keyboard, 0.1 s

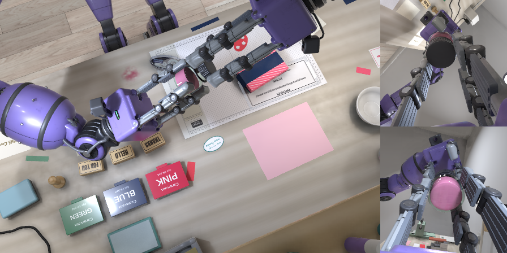R -9 560 236, 76 -57 31, 38 0 -93, 38. L 32 514 257, -76 56 -32, 4 -45 -89, 37. Camera 1651, 0 97 26, 100 0 0

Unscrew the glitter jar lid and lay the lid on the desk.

R> x12 L> d2 r1 s2 i8 q6 j3 x9
